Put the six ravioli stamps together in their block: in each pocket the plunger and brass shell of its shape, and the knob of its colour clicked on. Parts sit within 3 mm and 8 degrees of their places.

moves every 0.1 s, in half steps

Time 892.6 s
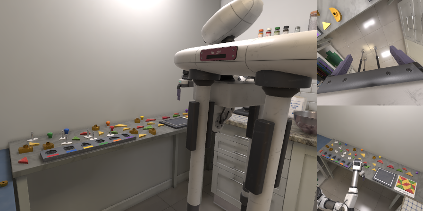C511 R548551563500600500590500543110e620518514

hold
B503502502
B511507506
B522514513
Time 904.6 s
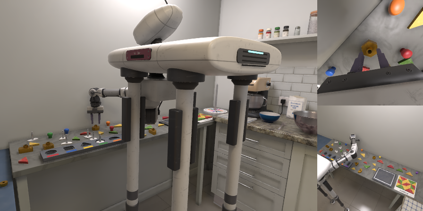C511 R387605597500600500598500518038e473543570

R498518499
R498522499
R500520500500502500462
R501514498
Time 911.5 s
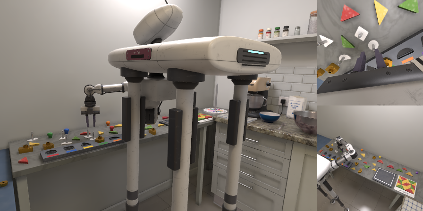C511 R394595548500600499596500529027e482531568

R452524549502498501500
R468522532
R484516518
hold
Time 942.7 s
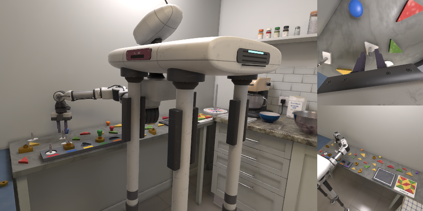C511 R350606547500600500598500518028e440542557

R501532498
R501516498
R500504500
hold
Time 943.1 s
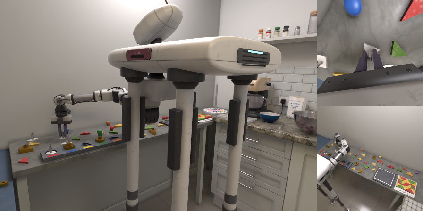C511 R350611546500600500598500518012e439545557

hold
hold
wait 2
R500478500
R503454499
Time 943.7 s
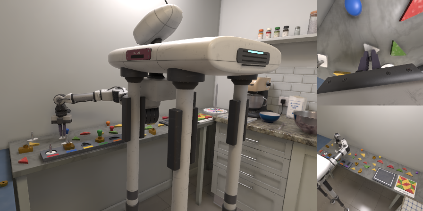C511 R350609546500600500598500518010e439544557

R508426496500498500500
R517416487
R544428470500498500500
R571452452500498500500
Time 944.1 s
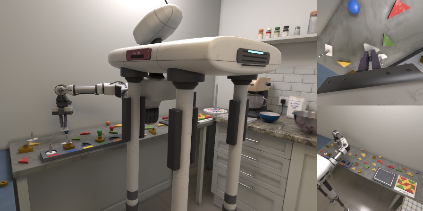C511 R356594542499600500598500519010e443536558

R592480438500496500500
R597496431
R600508428499496497500
R599510430499496497500
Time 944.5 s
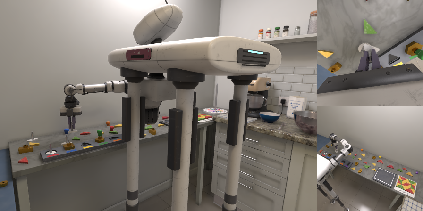C511 R375593529500600501598500522010e457531563

R601512431499496497500
R599516432498496499500e555488512
R589528437498496499500e544492508
R575538447
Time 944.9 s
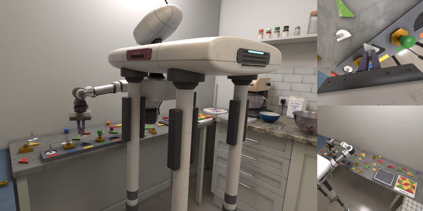C511 R393597516500600500597500524010e467529566

R548540465
R523534482
R506524494500498500500
R501512498500498500500
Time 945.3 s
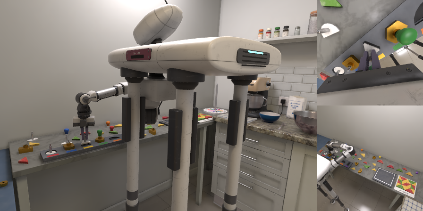C511 R398603513500600500597500525010e469531567

R501504498
hold
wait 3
R500510500
R500518500
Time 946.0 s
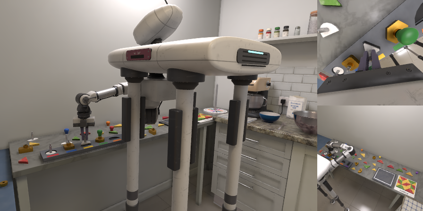C511 R398604513500600500597500525010e469531567

R500520500
R500516500
R500512500
R500510500
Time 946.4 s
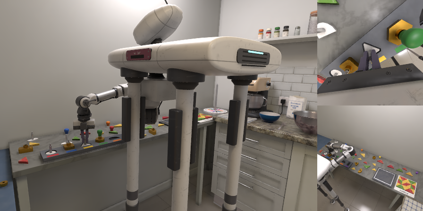C511 R398608512500600500597500525010e468533567

hold
R500502500
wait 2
R500502500500500500518
hold
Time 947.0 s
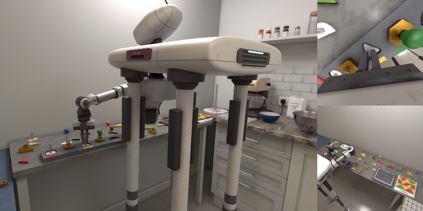C511 R398608512500600500597500525010e468533567

hold
hold
hold
hold
R500488500
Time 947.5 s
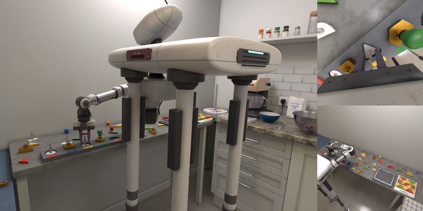C511 R398609512500600500597500525028e468533567

R500468500
R499440504502500501500
R496418507504496501500
R480418521506492502519
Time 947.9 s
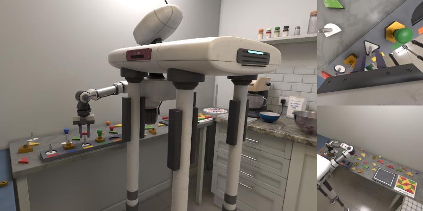C511 R398598513500600501597500526028e470528566

R460440544508490503500
R440472566508490503500
R426498581509488503500
R423514586509488503500
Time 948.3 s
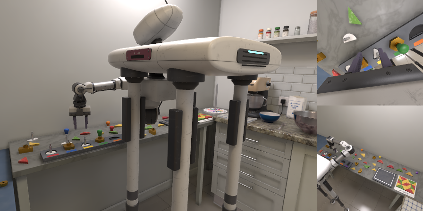C511 R389590522498600505595500532047e467526565

R420522587511488504500
R420524587511488504500
R420526589511486506500
R420524589509486505500
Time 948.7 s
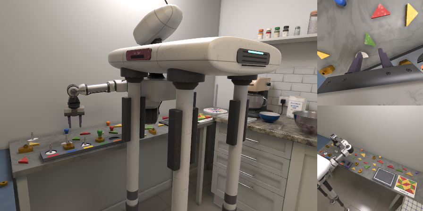C511 R372594542495599513591500541047e460530564

R420524589509488505500
R420524587511488506500
R420526587510488508500
R423526584510488508500
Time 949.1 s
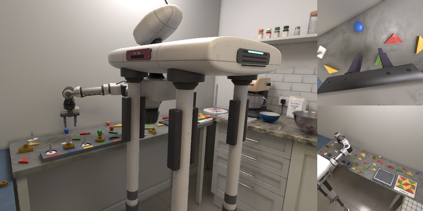C511 R356599559490598518587500549047e451536562

R430526578509490505500
R442526561507492504500
R461522542505494504500
R478518522
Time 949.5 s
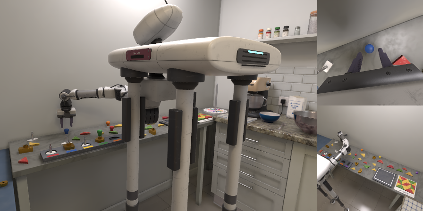C511 R345604572487597521584500554047e443541559

R490508509
hold
hold
hold
hold
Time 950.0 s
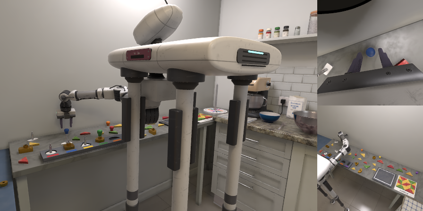C511 R343605573486597522584500554047e442542558

R500514500
R500528500
R500536500
R498532499500500500460
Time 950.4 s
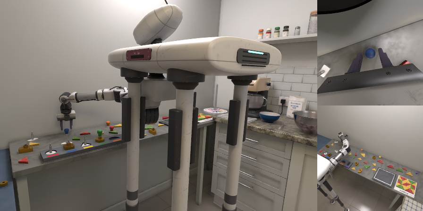C511 R343609573486597522584500554047e442544559

R500520500500500500460
R500510500500500500460
hold
R500502500
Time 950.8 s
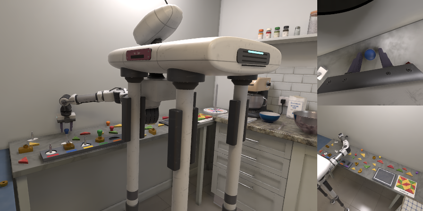C511 R343612573486597522584500554047e441546559

hold
hold
R500500500500500500467
hold
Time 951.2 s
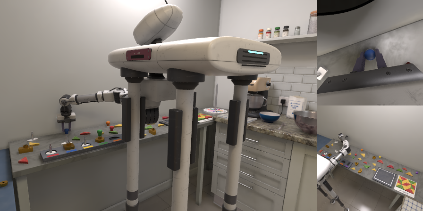C511 R343612573486597522584500554029e441546559

hold
R501478496
R506458487
R520440460
R536440432
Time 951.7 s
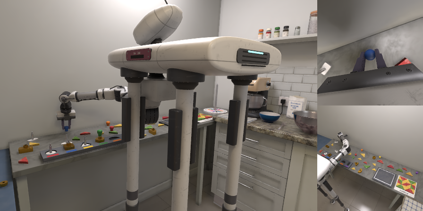C511 R345605570486597522584500554028e443542559

R548450408
R553464400
R555476394
R553480391
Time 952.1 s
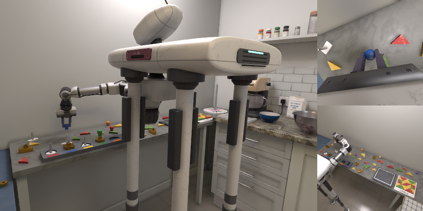C511 R353598554485596522584500554028e450533561

R555482392
R556482390
R555482392
R555482392
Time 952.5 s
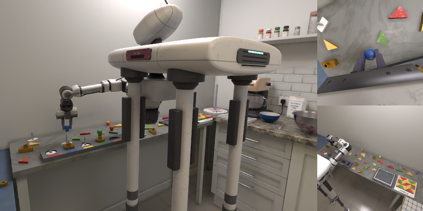C511 R365594530486596522584500554028e452527560

R555482392e487498494
R555484392e480516497
R551492399e475512494
R544500412e472496484
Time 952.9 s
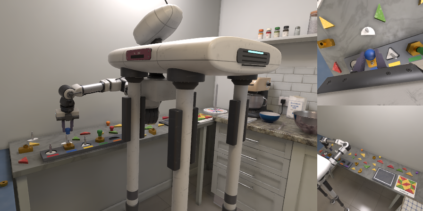C511 R376590508486597522584500554028e449527558

R532510437e475496485
R519516462
R508516484
R502510494
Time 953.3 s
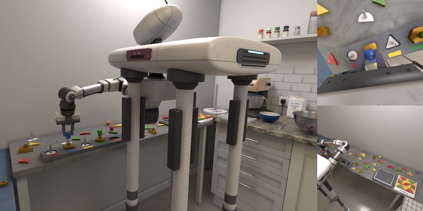C511 R381593499486597522584500554028e445527556

R500504500
hold
hold
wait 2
R500504500
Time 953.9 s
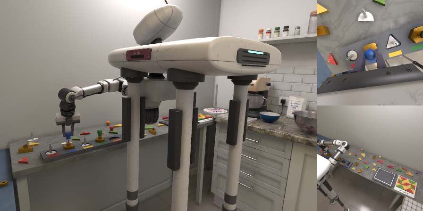C511 R381593499486597522584500554028e445527556

R500508500
R500512500
R500514500
R500516500
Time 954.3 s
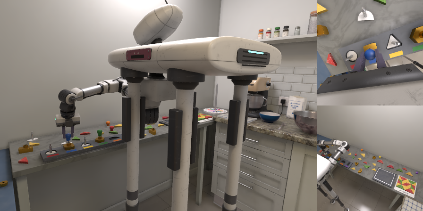C511 R381596499486597522584500554028e445528557

R500520500
R500514500
hold
hold
hold
